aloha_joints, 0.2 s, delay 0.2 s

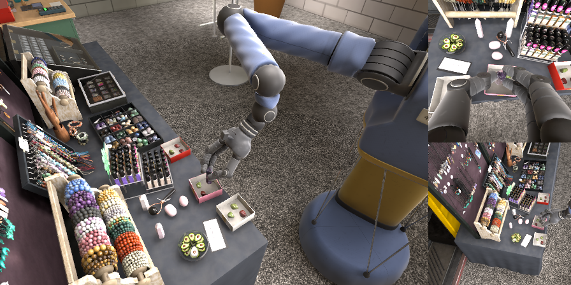R joints 138 83 -137 140 -78 -39 -103, 611 -536 836, 63 -29 -72, -42 -91 0, 10, tips 0 -16 176, 15 14 178, -15 17 179. Torso joints 489. Camera 1022 -196 1486, -56 -45 -69, -62 78 0
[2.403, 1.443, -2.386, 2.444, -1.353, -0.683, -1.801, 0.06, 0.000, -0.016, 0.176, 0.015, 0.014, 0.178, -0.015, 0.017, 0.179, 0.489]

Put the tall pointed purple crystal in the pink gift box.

[2.232, 1.419, -2.290, 2.424, -1.351, -0.733, -1.802, 0.00, 0.000, -0.007, 0.173, 0.015, 0.009, 0.176, -0.015, 0.007, 0.175, 0.489]
